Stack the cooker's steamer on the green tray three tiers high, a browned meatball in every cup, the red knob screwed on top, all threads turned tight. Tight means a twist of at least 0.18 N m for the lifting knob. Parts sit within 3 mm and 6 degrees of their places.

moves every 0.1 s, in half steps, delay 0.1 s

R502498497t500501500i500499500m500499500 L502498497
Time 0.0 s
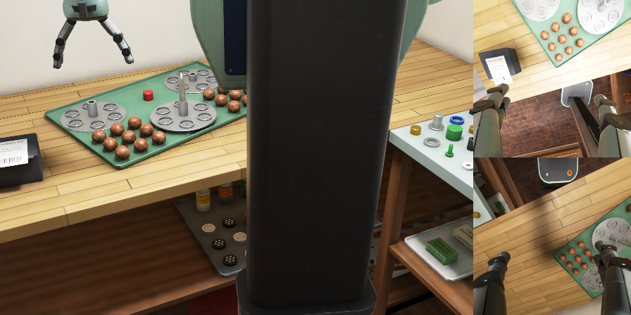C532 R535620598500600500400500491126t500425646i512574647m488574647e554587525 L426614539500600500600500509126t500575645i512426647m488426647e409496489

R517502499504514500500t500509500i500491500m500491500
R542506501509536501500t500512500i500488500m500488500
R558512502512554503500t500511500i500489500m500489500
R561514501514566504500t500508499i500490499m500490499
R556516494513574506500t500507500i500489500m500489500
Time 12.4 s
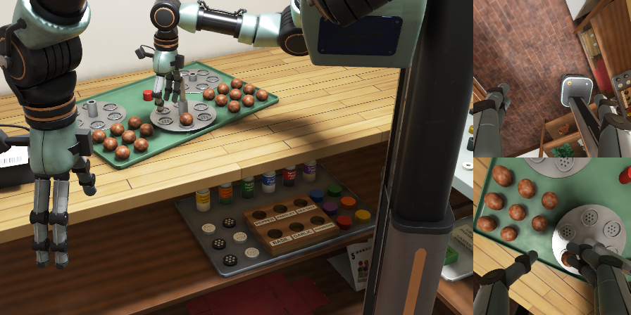C532 R453663586493600502529500596044t500469646i512530647m488530647e536613577 L448614400500600500509500600126t500575645i512426647m488426647e494496374

R417536532500476493500
R446536536500482496500
R469532530499488497500
R490520520
R499506509
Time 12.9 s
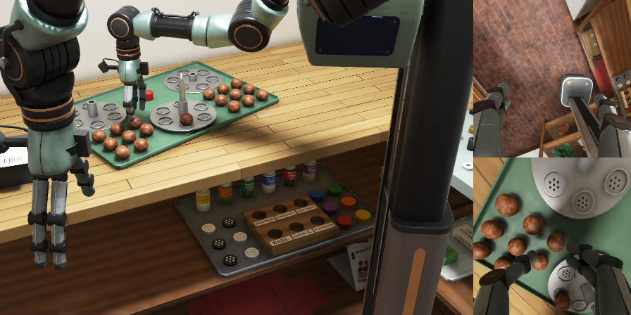C532 R434672592501600499510501600044t500469646i512530647m488530647e511606571 L447614400500600500510500600126t500575645i512426647m488426647e494496374

hold
hold
R502520501502500501500
R501540503t500502499i500498499m500498499
R502540501i500498500m500498500
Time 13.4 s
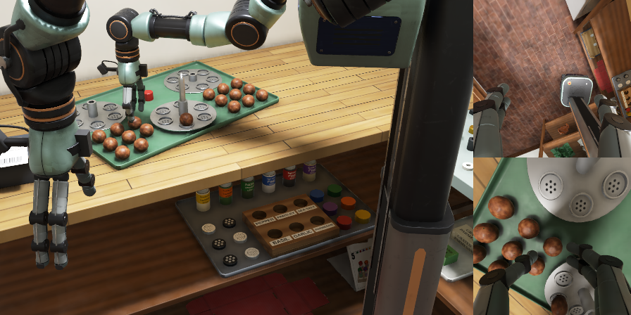C532 R434676593500600500509500600044t500469646i512530647m488530647e509606571 L448614400500600500509500600126t500575645i512426647m488426647e494496374

R500524500t500501500
R501510498
hold
hold
Rt500505500i500495500m500495500
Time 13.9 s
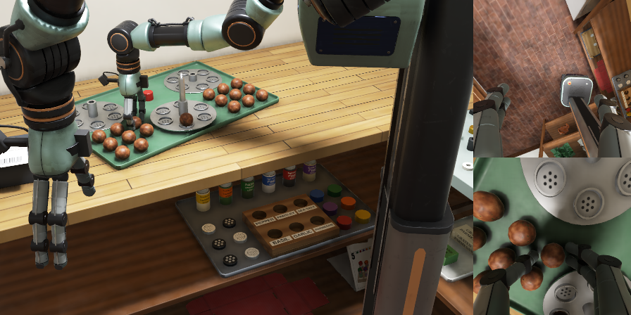C532 R433681593500600500510500600041t500470646i512528647m488528647e508605570 L448614400500600500509500600126t500575645i512426647m488426647e494496374

R502500501t500512500i500487500m500487500
Rt500513500
Rt500502499i500499499m500499499
Rt500504498i500498498m500498498
Rt500507496i500495497m500496497
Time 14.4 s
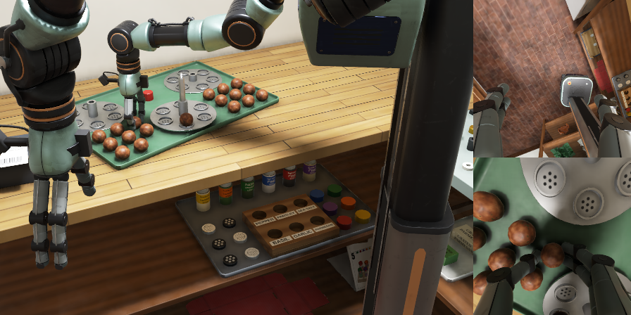C532 R433681593500600500510500600030t500475647i512523648m488523647e508605570 L448614400500600500509500600126t500575645i512426647m488426647e494496374

Rt500509497m500494498
Rt500509497i500492498m500493498
hold
hold
R503494499i500493498
R504476500
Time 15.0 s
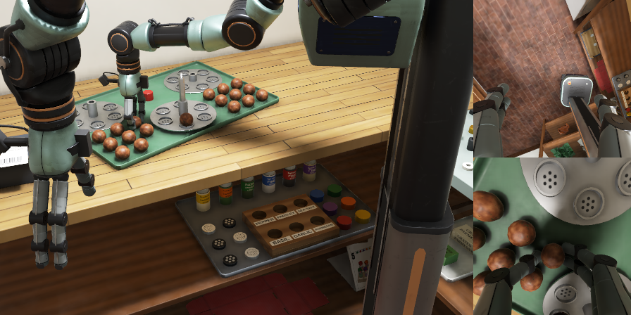C532 R433681593500600500510500600028t500477645i512522647m488522646e508605570 L448614400500600500509500600126t500575645i512426647m488426647e494496374

R512458503500498500500
R532452506500492500500
R557460508500486500500
R578476512500482500500
R588494512498480499500
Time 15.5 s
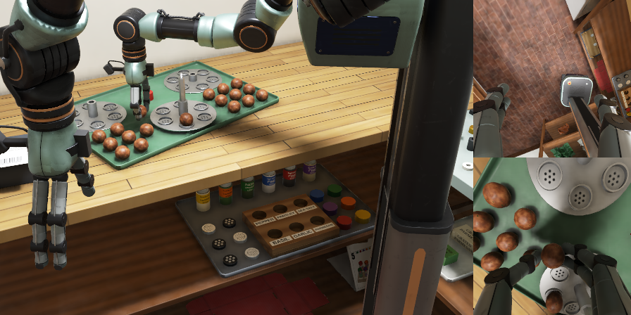C532 R441672594499600501502499600028t500477645i512522646m488522646e522610576 L448614400500600500509500600126t500575645i512426647m488426647e494496374

R567510510498484499500
R541518507500490500500
R516512501500496500500
R506504499
hold
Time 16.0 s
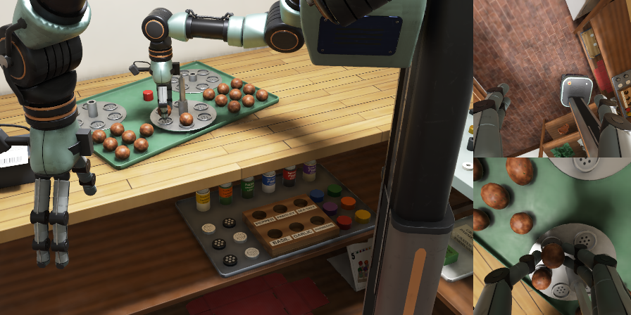C532 R454674596500600500492500600028t500477645i512522646m488522646e532611579 L448614400500600500509500600126t500575645i512426647m488426647e494496374

hold
R502508501
R502520501t500507498i500495499m500495499
R503518499t500502500i500498500m500498500
R501510498t500499500i500501500m500501500
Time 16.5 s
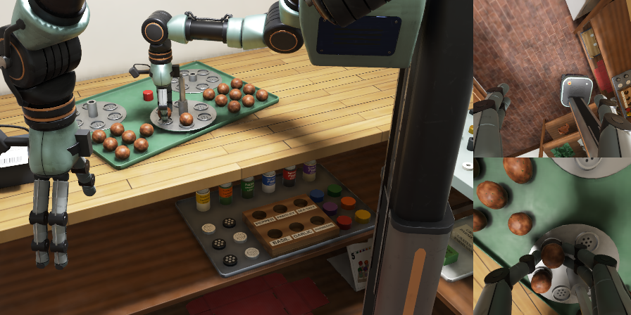C532 R454677596500600500492500600029t500477645i512522647m488522646e531611578 L448614400500600500509500600126t500575645i512426647m488426647e494496374

Rt500498500i500502500m500502500
Rt500497500i500503500m500503500
R502496501m500503500
R502492501t500497500i500503500m500503500
R501474498500498500500t500496500i500505500m500504500
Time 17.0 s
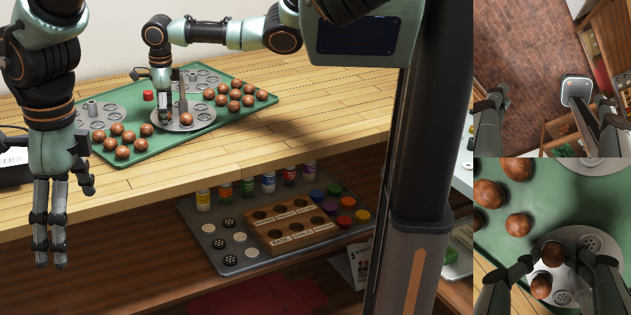C532 R453678596500600500492500600035t500473646i512526647m488526647e531611578 L448614400500600500509500600126t500575645i512426647m488426647e494496374

R498454492500496500500m500504500
R483448475500490500500
R468458458500484500500
R455480445500480500500t500499500
R455506445500480500500
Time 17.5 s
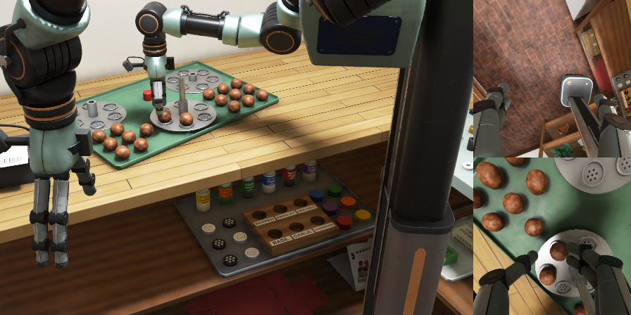C532 R450668591500600500485500599043t500470646i512530647m488530647e528611576 L448614400500600500509500600126t500575645i512426647m488426647e494496374

R470524462498486499500
R488530482500492500500
R499520497
hold
hold
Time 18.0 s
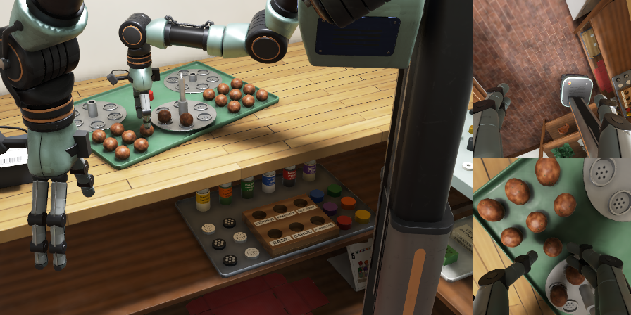C532 R443673583500600500474500597044t500469646i512530647m488530647e521613568 L448614400500600500509500600126t500575645i512426647m488426647e494496374

hold
R503518499
R503538499t500501500i500499500m500499500
R503538499t500504499i500496499m500497499
R500526500t500504500i500496500m500496500
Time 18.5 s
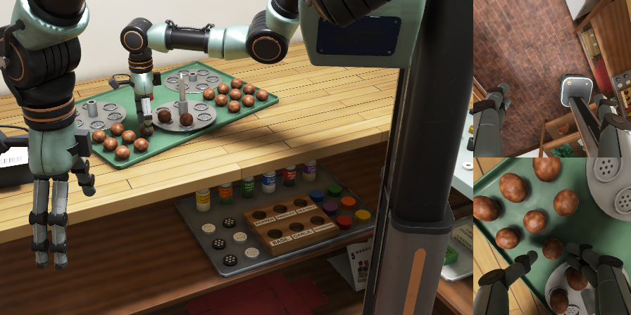C532 R443678583500600500475500597044t500469646i512530647m488530647e521613567 L448614400500600500509500600126t500575645i512426647m488426647e494496374

R502514501t500511500i500488500m500489500
R503504499t500511500i500488500m500489500
Rt500511500i500488500m500488500
Rt500502499i500499499m500500499
Rt500505497i500497497m500498498
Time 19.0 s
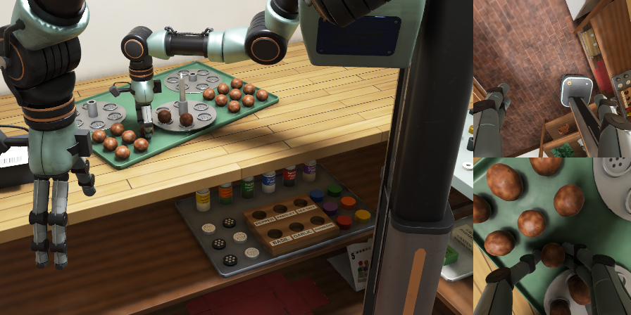C532 R443681583500600500474500597028t500477647i512522648m488522648e521613566 L448614400500600500509500600126t500575645i512426647m488426647e494496374

Rt500508496i500495497m500496497
hold
R502498501t500509497i500492498m500493498
Rt500508498
R501494503
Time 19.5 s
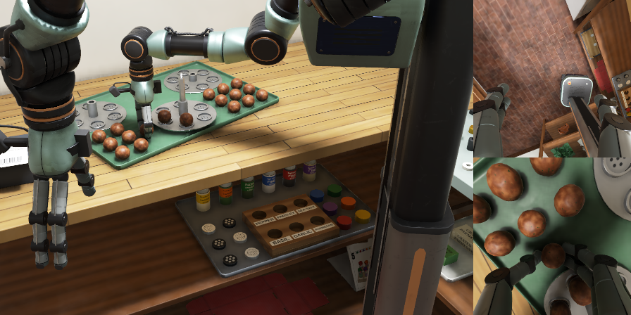C532 R443681583500600500474500597028t500478645i512522646m488522646e521613566 L448614400500600500509500600126t500575645i512426647m488426647e494496374

R497474508500498500500
R491452521500492500500
R486450558500474500500
R487460594500456500500
R515480612498444499500
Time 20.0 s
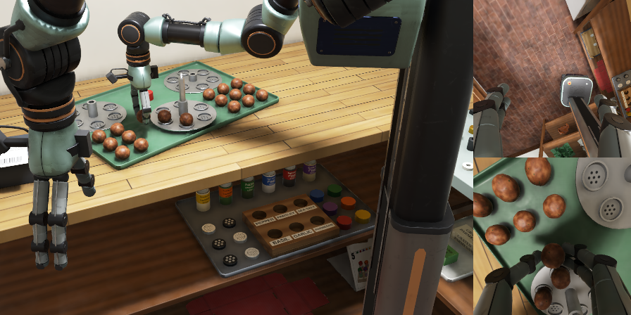C532 R440673591500600501462499593028t500477645i512522646m488522646e519611571 L448614399500600500509500600126t500575645i512426647m488426647e494496374

R548496610498442499500
R561510575500456500500
R550514540502474501500
R529510514502488501500
R511502502500496500500
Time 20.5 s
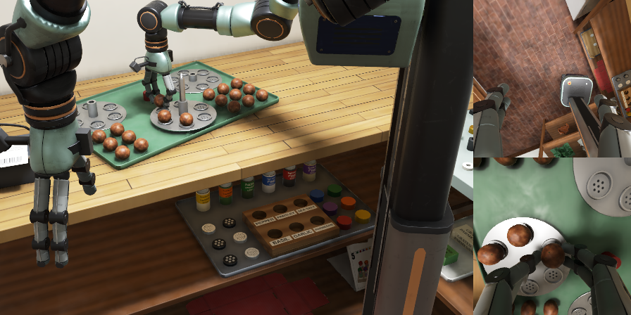C532 R451674611500600500430500572028t500477645i512522646m488522646e525605585 L448614400500600500509500600126t500575645i512426647m488426647e494496374

hold
hold
hold
hold
R504498500
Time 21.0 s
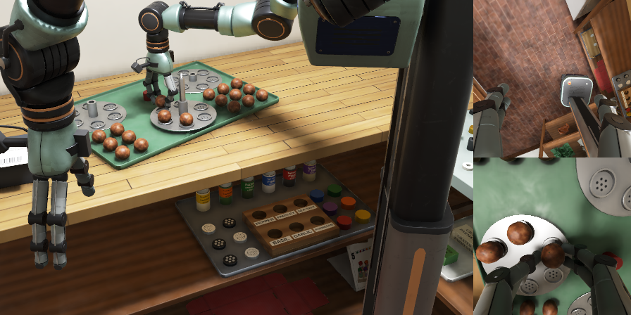C532 R451674611500600500430500571028t500477645i512522646m488522646e526605585 L448614400500600500509500600126t500575645i512426647m488426647e494496374

R504498500
hold
hold
R501510498
R501520498t500507498i500495499m500496499
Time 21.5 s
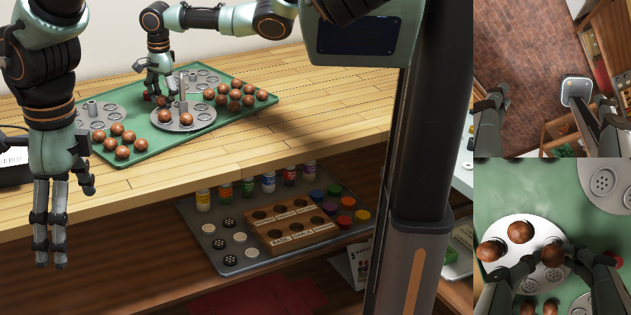C532 R451674611500600500430500571028t500477645i512522646m488522646e526605585 L448614400500600500509500600126t500575645i512426647m488426647e494496374

R501516498t500502500i500498500m500498500
R500508500t500499500i500501500m500501500
Rt500498500i500502500m500502500
Rt500497500i500503500m500503500
Rt500497500i500503500m500503500
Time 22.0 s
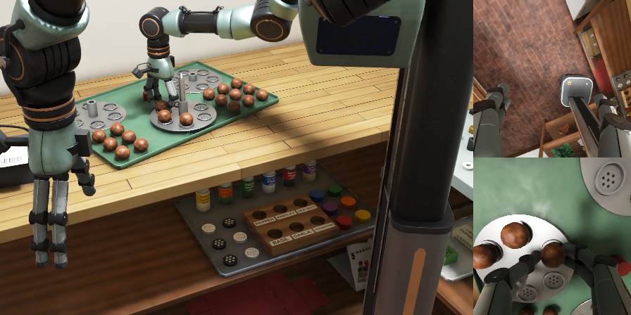C532 R451678611500600500430500571032t500475646i512524647m488524646e524606584 L448614400500600500509500600126t500575645i512426647m488426647e494496374

R502492501t500497500i500503500m500503500
R502480501t500495500i500504500m500504500
R503462502i500504500m500504500
R503432507500498500500
R502406518
